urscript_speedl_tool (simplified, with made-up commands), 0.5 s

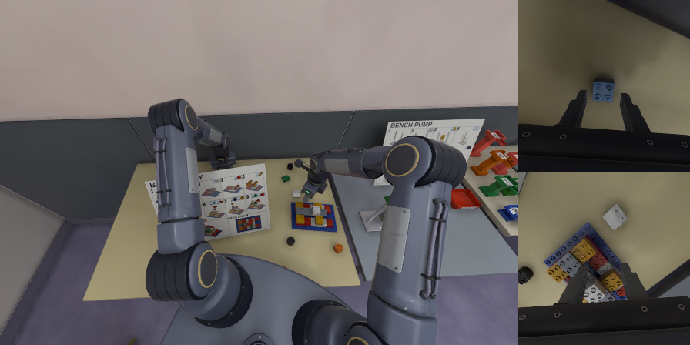R 214 731 415, 0 100 0, 62 0 78, 46. L -161 781 574, 1 100 0, 95 -1 32, 46. Base. Camera 828, 0 81 59, 100 0 0

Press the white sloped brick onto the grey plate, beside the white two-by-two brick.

right: speedl(in_tool([0.101, 0.038, 0.053, 0.00, 0.00, 1.24]), a=5)
right: rq_move(149)
left: speedl(in_tool([0.000, 0.000, 0.000, 0.00, 0.00, 0.00]), a=5)
left: rq_move(148)
set_base([0.000, 0.000, 0.000])
